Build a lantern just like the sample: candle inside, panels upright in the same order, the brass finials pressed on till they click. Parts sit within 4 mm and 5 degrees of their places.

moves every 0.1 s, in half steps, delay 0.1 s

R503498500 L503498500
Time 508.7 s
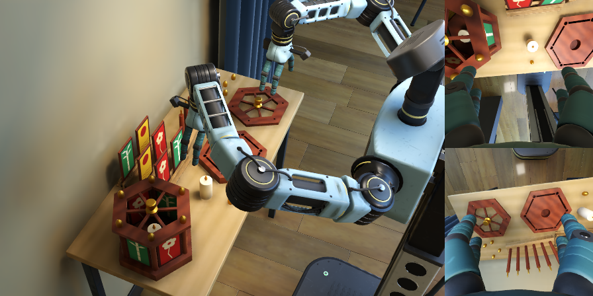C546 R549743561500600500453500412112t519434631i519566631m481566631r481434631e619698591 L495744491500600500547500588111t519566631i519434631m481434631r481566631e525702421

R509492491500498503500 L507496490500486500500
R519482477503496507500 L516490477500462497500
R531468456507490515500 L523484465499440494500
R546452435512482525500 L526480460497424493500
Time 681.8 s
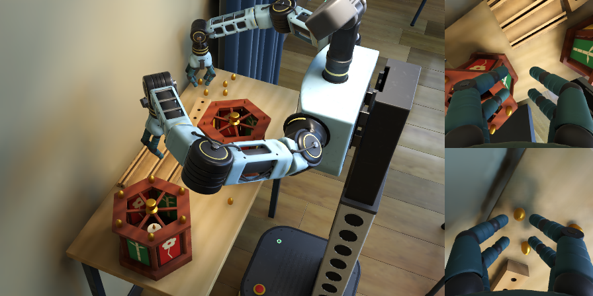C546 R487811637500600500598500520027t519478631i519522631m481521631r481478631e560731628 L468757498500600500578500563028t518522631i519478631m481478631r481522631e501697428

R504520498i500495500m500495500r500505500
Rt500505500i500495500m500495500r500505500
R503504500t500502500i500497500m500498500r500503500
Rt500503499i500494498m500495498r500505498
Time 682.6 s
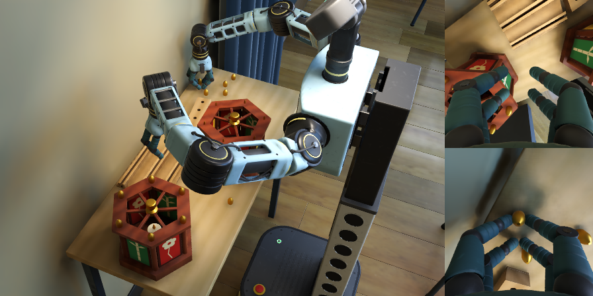C546 R487814637500600500598500520013t519485630i519514630m481507628r481493628e559733627 L468757498500600500578500563028t518522631i519478631m481478631r481522631e501697428

R501476498t500505498i500491497m500499500r500501500
R503452495t500504499i500494498m500502501r500498501e504472508
R511424481
R521402463
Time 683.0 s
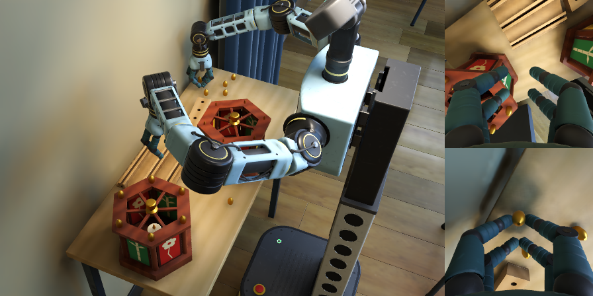C546 R487811637500600500598500520013t519485630i519515631m481507628r481492628e559731628 L468757498500600500578500563028t518522631i519478631m481478631r481522631e501697428

R537394438i500492498m500499500r500501500
R549396417t500506498i500491497m500498499r500502499
R557404398t500507497i500489496m500496498r500504498
R563410390t500508497i500487495m500495498r500505498
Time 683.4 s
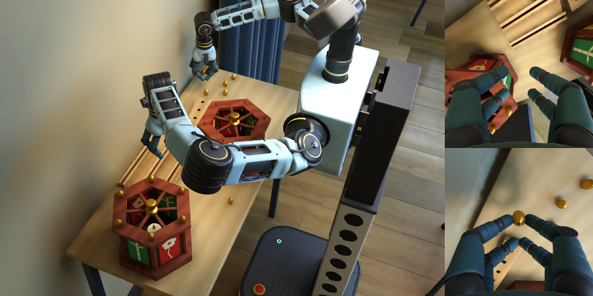C546 R492795628499600501598501520013t519485630i519515631m481507628r481493628e566723633 L468757498500600500578500563028t518522631i519478631m481478631r481522631e501697428

R565418384t500509497i500486494m500494497r500506497
R567422381t500509497i500484494m500493497r500507497
R568426379e517466504
R569428377e512466501
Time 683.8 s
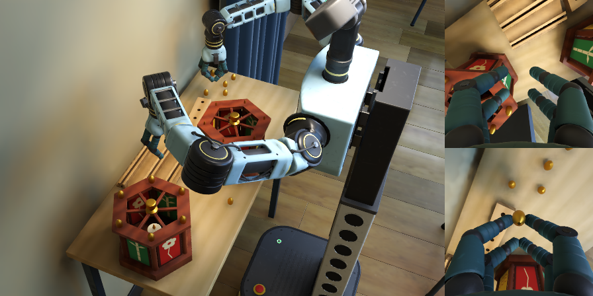C546 R501783611499600501598501520012t519486630i519514631m481506628r481494628e572717636 L468757498500600500578500563028t518522631i519478631m481478631r481522631e501697429

R569432377i500485493e504466498
R572436377e496466492
R570436376
R571438374
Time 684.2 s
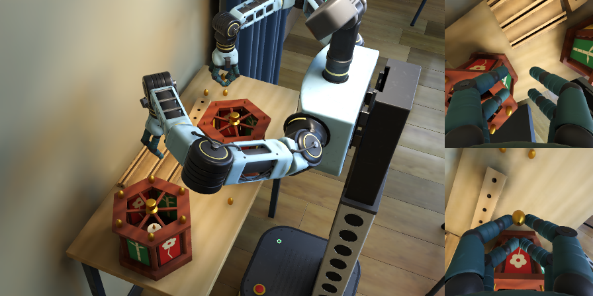C546 R511773592499600501598501520012t519486630i519514631m481506628r481494628e574712636 L468757498500600500578500563028t518522631i519478631m481478631r481522631e501697429

R571440374
R571446374
R568460382
R562476394
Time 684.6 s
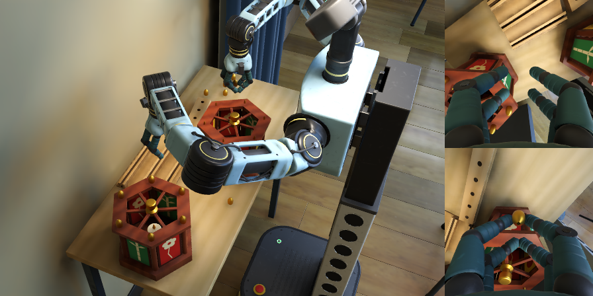C546 R521764573499600501598500520012t519486630i519514630m481506628r481494628e570706633 L468757498500600500578500563028t518522631i519478631m481478631r481522631e501697429

R545502422
R529522452
R516526477
R509518491497500500500t500506498i500490496m500498499r500502499
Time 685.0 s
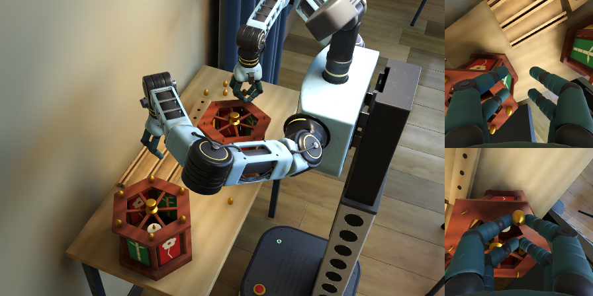C546 R527764562500600501598500520012t519486630i519514630m481506628r481494628e564703628 L468757497500600500578500563028t518522631i519478631m481478631r481522631e501697429

R505508496t500504499i500494498m500502501r500498501
hold
Rt500504499
hold
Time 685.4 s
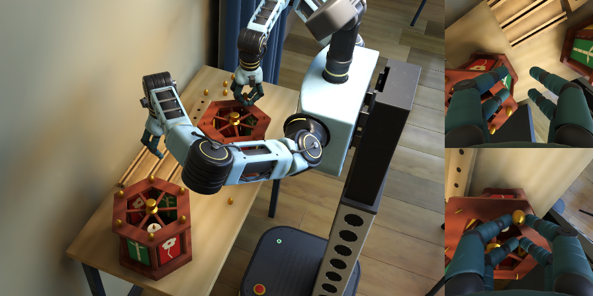C546 R528766561500600500598500520013t519485631i519514631m481508629r481492629e563704628 L468757498500600500578500563028t518522631i519478631m481478631r481522631e501697429

hold
R503502500
R504506498
R505508496
hold
R501508498
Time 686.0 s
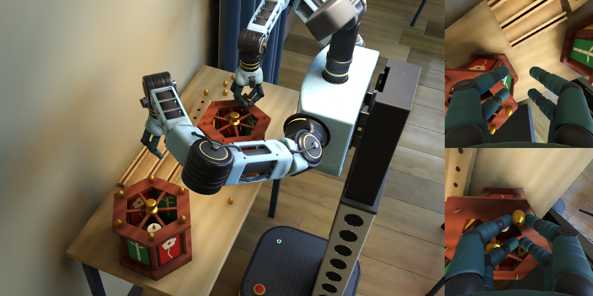C546 R528766560500600500598500520013t519485631i519514631m481508629r481492629e563704628 L468757498500600500578500563028t518522631i519478631m481478631r481522631e501697429

R501508498
R502510501
R502512501
R503512500
